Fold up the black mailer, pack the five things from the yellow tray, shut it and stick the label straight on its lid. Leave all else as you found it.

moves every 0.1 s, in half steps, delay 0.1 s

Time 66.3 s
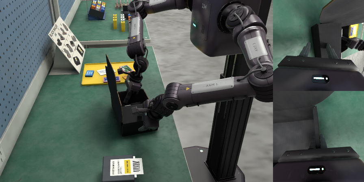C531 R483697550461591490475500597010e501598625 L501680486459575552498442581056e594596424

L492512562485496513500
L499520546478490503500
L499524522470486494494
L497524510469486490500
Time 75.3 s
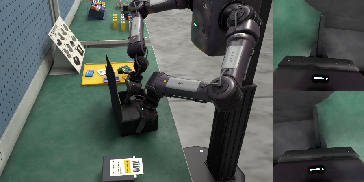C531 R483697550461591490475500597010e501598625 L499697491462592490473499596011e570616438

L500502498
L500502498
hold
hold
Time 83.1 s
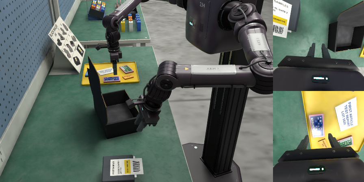C531 R466687614500600500487500599068e510583663 L500668462466591524475467591022e596595432

R512534501498502500500
R506510500
hold
hold
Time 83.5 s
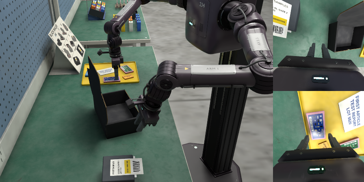C531 R468694614500600500488500599068e509585662 L500668462466591524475467591022e596595432

R500506502
R500514502
R502518500
R502518500
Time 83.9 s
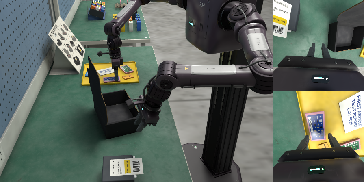C531 R467696614500600500488500599068e509586662 L500668462466591524475467591022e596595432

R502514500
R502508500
R502504500
hold
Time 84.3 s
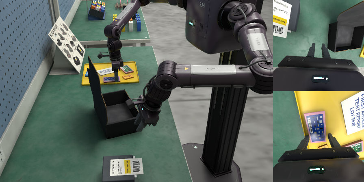C531 R468699614500600500488500599068e508587661 L500668462466591524475467591022e596595432

hold
R502498502500500502479
hold
hold
hold
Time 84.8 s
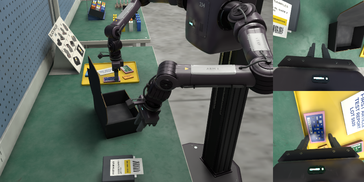C531 R468699615500600500488500599068e508587661 L500668462466591524475467591022e596595432

hold
hold
hold
hold
R502480500
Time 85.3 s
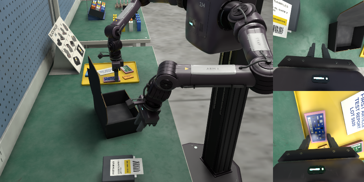C531 R468699615500600500488500599058e508587661 L500668462466591524475467591022e596595432

R502462494
R506444470500496498500
R512436443500492498500
R515442421500492500500e470488468
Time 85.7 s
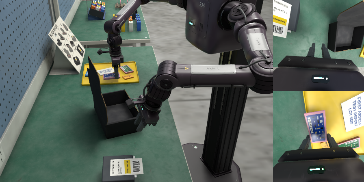C531 R468690610500600499486501599058e509585662 L500668462466591524475467591022e596595432

R518456409498492498500e461490455
R518464405498494498500
R518470403498494500500
R518472403498494500500
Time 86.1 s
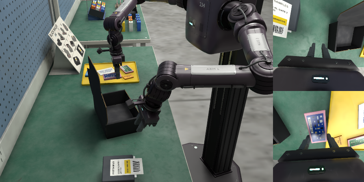C531 R471680589501600498480502598058e502583654 L500668462467591524475467591022e596595432

R520476403498494498500
R518478401498494500500e461494419
R518482401500494500500e464484411
R518484403500494500500e470486408
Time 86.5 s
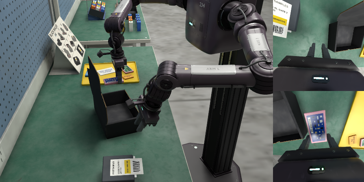C531 R475675567501600498476503597058e493583639 L500668462467591524475467591022e596595432

R520486403498494502500e476484406
R522488403498494502500e480478401
R520490403500496500500e489476395
R520492403500496500500e497480394
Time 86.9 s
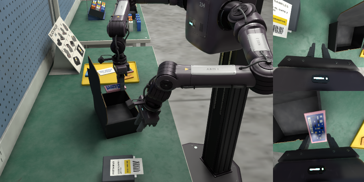C531 R479673545501600498471503596058e488579618 L500668462466591524475467591022e596595432

R520496403500494502500e505494396
R520502403502494502500e515508393
R520508405502496502500e523514393
R520516411500496502500
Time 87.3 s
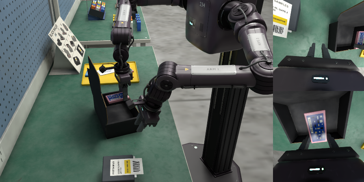C531 R484673522501600499468501595058e489577594 L500668462466591524475467591022e596595432

R519532421500494502500
R513550455
R505562488
R500570504
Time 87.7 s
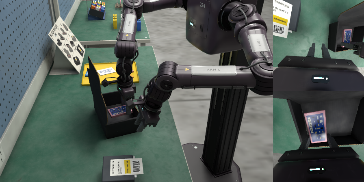C531 R487682508500600500465500594058e496582576 L500668461466591524475467591022e596595432

R500566506
R500554504
R502538502
R502524502
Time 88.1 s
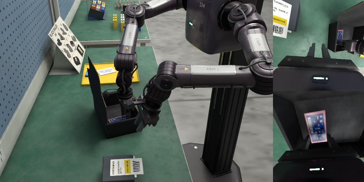C531 R486696508500600500465500594058e498591573 L500668462466591524475467591022e596595432

R502514504500500500510
R502506504500500500509
hold
hold
